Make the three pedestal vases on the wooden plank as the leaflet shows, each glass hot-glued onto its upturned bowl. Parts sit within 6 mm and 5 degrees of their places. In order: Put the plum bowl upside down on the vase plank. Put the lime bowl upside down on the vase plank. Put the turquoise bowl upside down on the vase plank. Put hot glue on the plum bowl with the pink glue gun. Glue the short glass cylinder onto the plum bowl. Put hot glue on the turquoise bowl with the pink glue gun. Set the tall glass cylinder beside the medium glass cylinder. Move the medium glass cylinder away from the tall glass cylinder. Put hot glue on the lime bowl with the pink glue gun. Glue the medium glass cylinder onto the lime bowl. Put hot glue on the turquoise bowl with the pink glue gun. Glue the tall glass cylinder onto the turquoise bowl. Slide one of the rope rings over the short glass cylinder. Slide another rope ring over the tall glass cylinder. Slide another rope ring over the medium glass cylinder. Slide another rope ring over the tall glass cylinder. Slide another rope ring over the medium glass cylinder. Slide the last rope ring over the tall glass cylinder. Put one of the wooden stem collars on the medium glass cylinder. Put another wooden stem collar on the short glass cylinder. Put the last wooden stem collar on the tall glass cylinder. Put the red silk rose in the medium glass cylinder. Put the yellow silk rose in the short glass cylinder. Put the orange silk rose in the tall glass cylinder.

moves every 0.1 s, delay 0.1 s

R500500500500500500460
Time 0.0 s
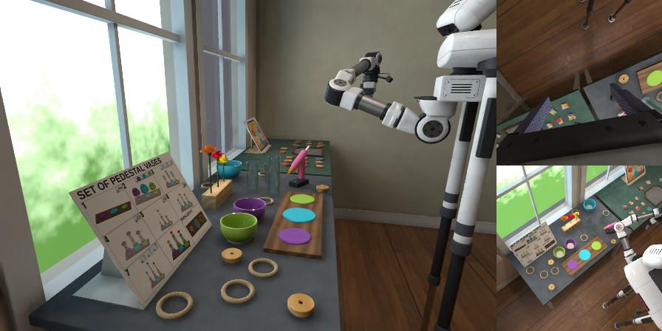C515 R647524618500600499453499412110e590501558

R497501497500499500460e498495493
R493503493500496500460e495489483
R483507484500492501460e489490471
R473512474500488501460
R464516465500484500472e480497445
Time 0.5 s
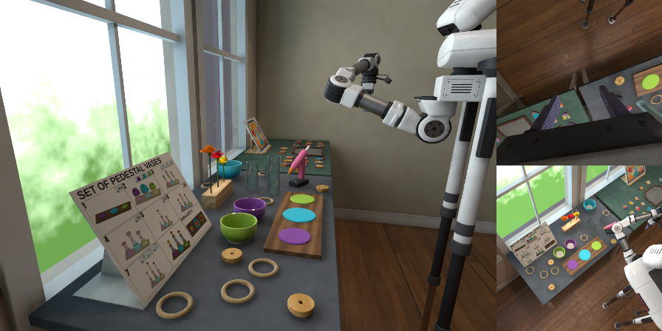C515 R642526613499600499460499408070e588498552

R457519459500480500500e481496433
R454520456500478501500e484503431
R453520455500478501500
R453520456499479501500
R453520456499479501500e503501429
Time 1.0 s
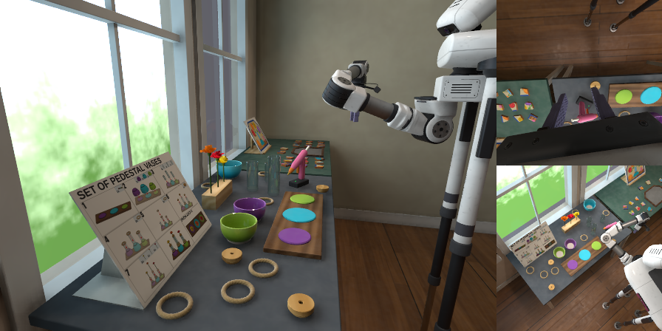C515 R620536591498600500496500400045e579500519

R453520455500478502500e510498428
R453519455500478502500e512507433
R454520455500479501500
R453520456500479501500e520508443
R453520455500478502500e526499446
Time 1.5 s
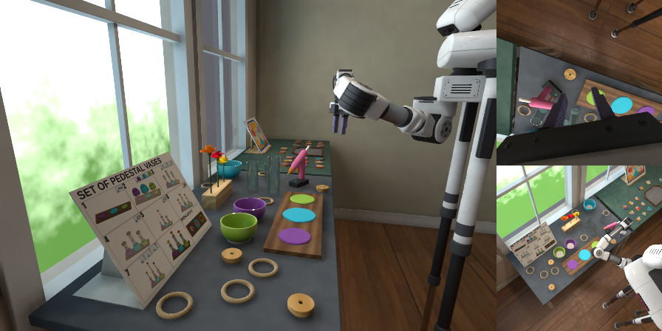C515 R596547568497600499534500406045e583505484

R454519455500478502500e526502452
R454519455501478502500e524510458
R452520455501478501500
R453520455501479501500
R453520455500479502500
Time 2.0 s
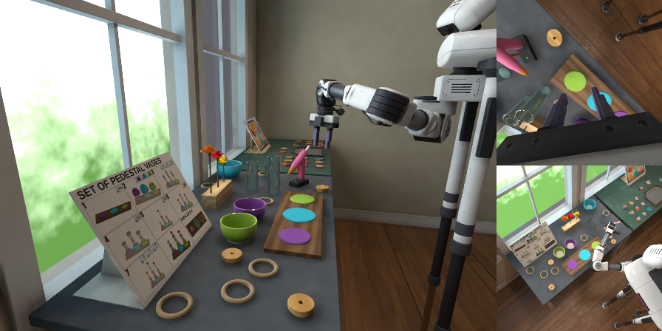C515 R572557544496600499568502427045e596509460

R453519456500478502500
R453519456501478502500
R454519455501479502500
R453519455501479502500
R453519456501478502500
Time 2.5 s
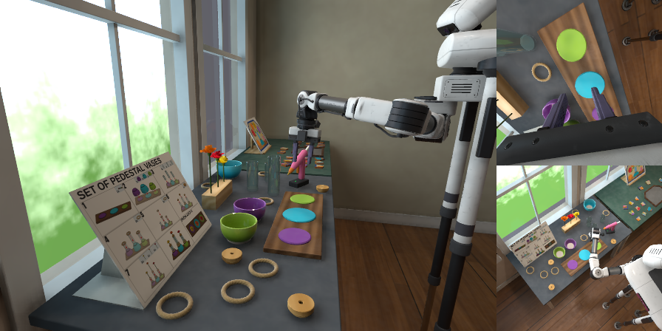C515 R548568520494600498591505458045e604516449

R453520456501478502500
R453520456501479503500
R453519456502479503500
R452519456502478502500
R452519456502478502500
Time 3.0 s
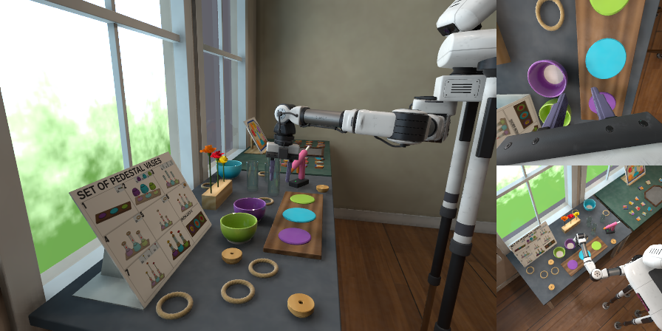C515 R524578496492600498600508496045e604522447

R455518460501480502500
R460516464501482502500
R469512474501486502500
R479508483501491502500
R488503492500496502500
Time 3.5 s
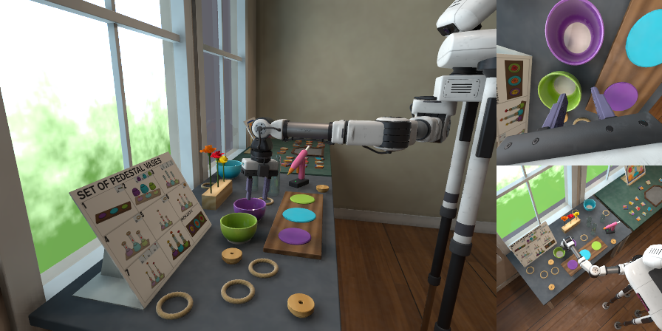C515 R505587477491600497596509528045e597527453

R495501498
hold
hold
hold
R500503498
R501508496
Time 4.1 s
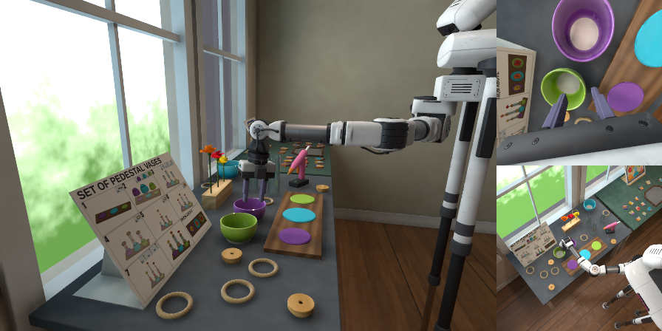C515 R503587476490599497595511529045e596528455

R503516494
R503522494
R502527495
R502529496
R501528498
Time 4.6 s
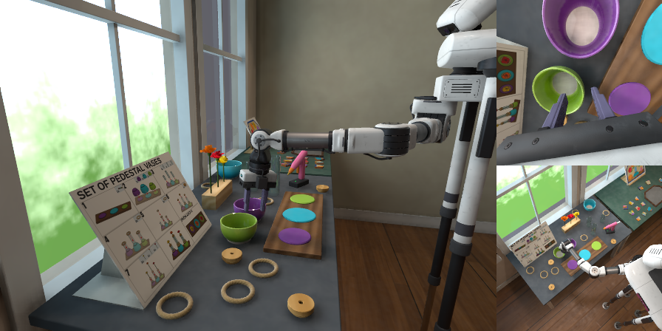C515 R504596473490599497595511529045e598532453

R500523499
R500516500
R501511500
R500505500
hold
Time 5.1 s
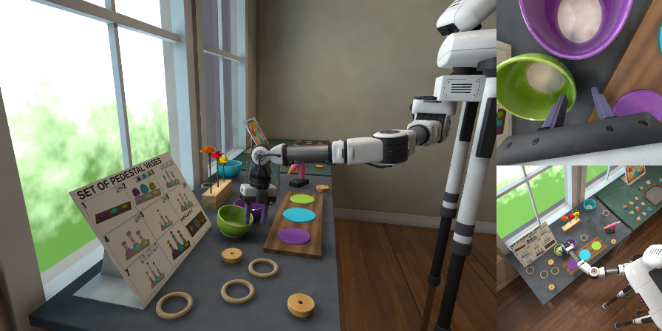C515 R504607473490599497595511529045e598537454

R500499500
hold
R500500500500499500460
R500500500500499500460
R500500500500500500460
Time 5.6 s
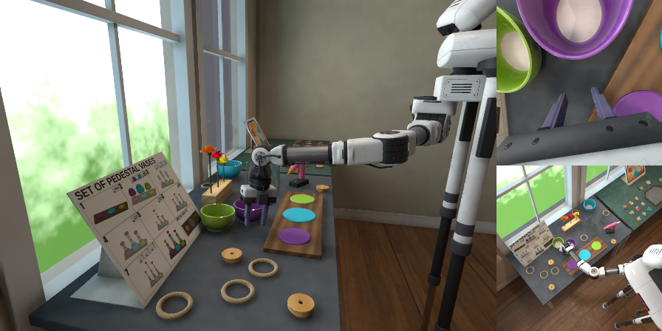C515 R504607473490599497595511530045e598537453

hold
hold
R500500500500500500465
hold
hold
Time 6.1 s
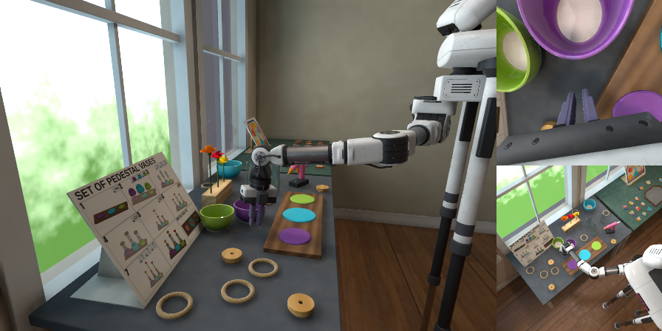C515 R504607473490599497595511530006e598537453

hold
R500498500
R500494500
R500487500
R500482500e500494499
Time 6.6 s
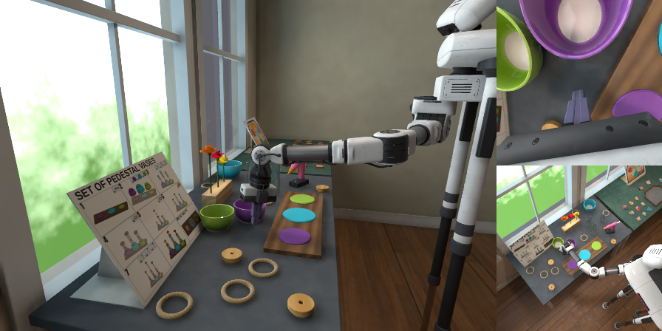C515 R504606473490599497595511530000e598537453

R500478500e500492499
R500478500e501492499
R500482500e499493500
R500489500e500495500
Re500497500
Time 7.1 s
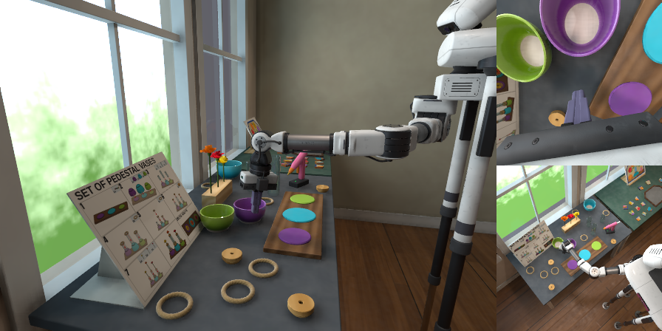C515 R504596473490599497595511530000e598533453

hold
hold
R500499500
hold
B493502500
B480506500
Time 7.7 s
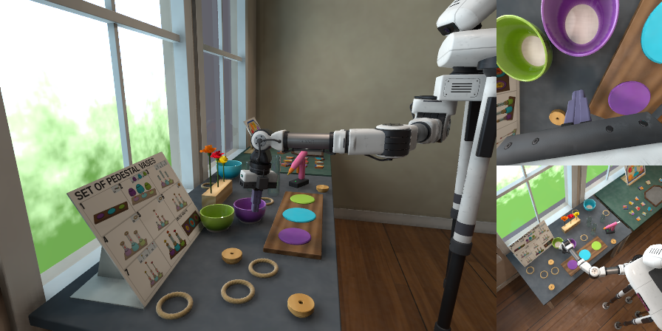C515 R504595473490599497595511530000e598532453

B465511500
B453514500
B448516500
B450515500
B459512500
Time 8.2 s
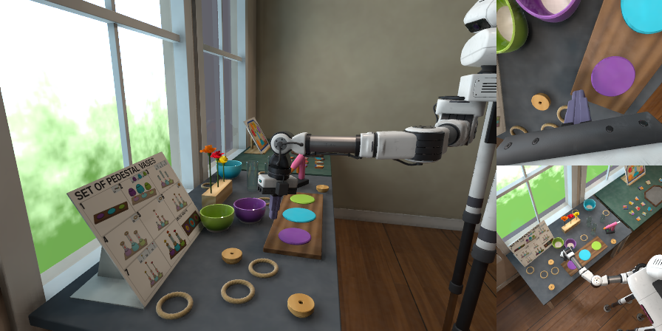C515 R520594457490599497595511530000e612532440

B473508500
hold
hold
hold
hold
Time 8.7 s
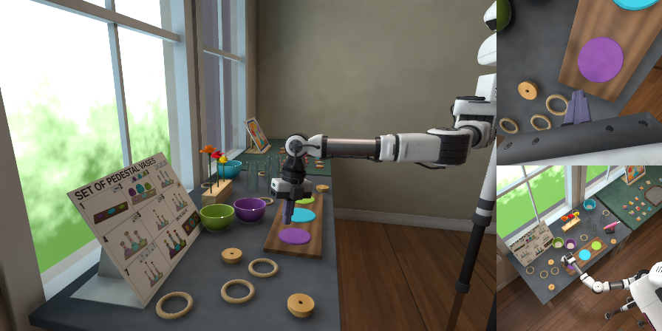C515 R527595451490599497595511530000e621532431

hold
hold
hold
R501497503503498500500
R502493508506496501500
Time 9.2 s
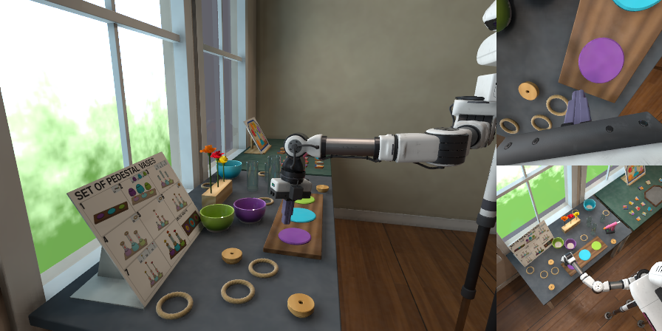C515 R527595451490599497595510530000e620532431

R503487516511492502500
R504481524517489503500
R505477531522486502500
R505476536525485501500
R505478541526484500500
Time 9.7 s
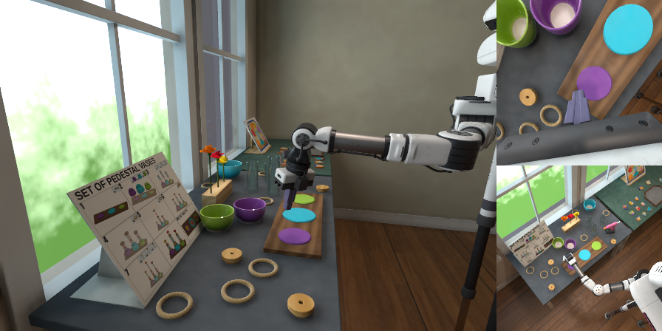C515 R529586463485596522587503549000e624534427

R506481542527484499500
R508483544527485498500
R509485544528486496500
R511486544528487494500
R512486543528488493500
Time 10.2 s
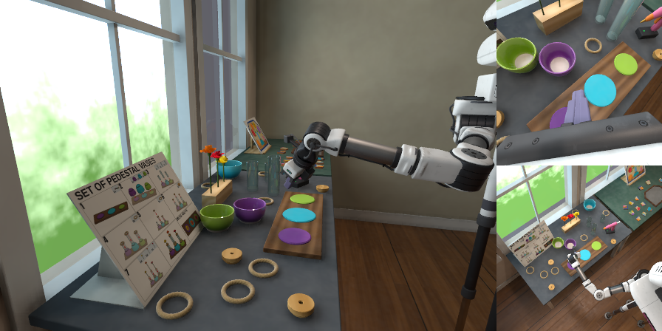C515 R532576485476577559570471566000e630545423

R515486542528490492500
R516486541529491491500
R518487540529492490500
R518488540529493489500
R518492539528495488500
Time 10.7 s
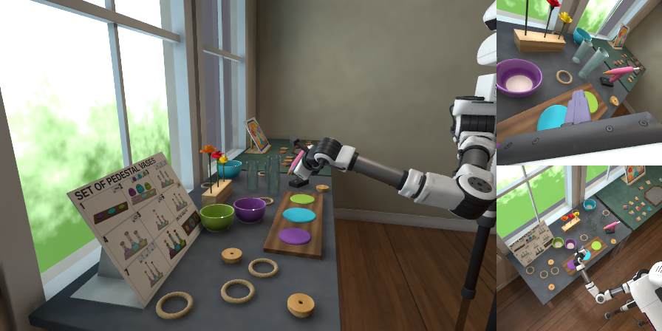C515 R540569507473544586551431551000e637563424

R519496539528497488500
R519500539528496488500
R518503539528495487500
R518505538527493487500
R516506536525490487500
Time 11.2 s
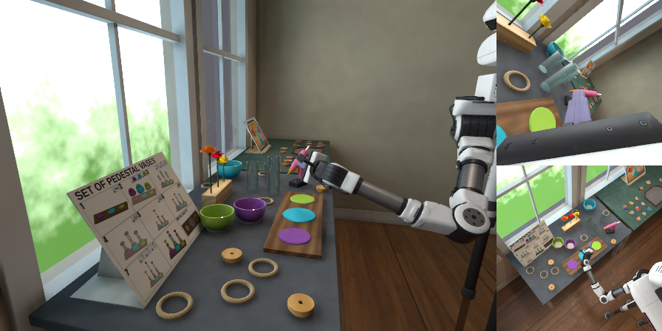C515 R549567528470503595529405512000e646586435

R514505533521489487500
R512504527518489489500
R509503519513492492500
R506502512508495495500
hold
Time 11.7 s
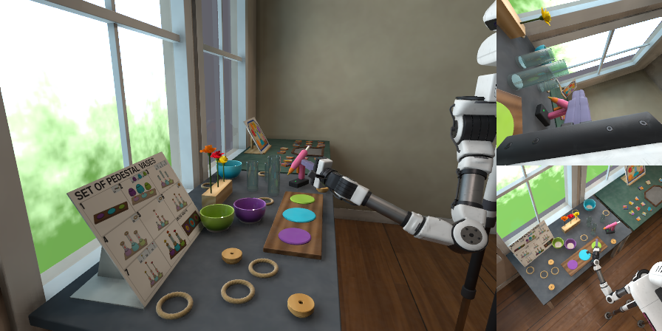C515 R556569542452480586511402484000e659604448

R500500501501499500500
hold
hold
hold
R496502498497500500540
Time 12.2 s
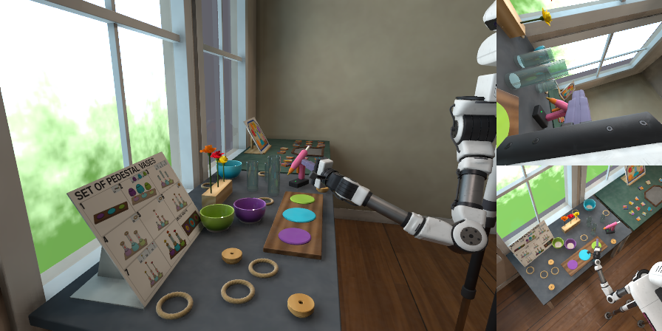C515 R556569543451479585511402482000e660605449

R491503495493499501540
R485505491487498503540
R480506489481498505540e476466469
R478507488475498506539e469452463
R478508488472498506500
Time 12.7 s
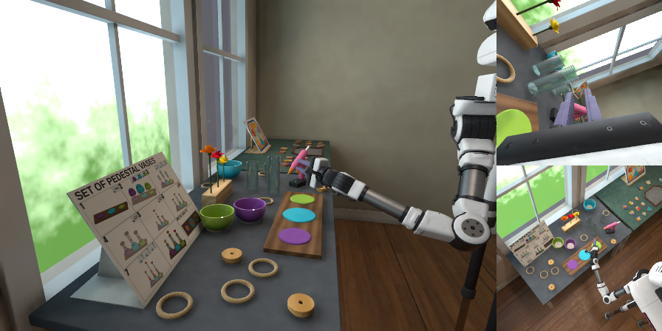C515 R549572539450496586516401504028e653596440

R479509487471499506500
R479508487470501506500
R480508487470503506500
R480508486470504505500
R481509486471505504500
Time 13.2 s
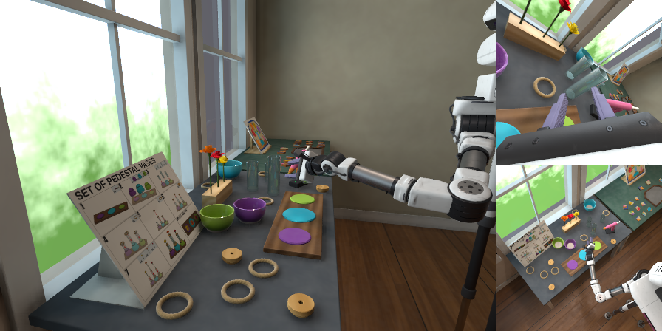C515 R538576532449535579526419553045e637566426

R481508487471507504500
R481508487471509503500
R481507486471510502500
R481506486472511501500
R481506486472512500500
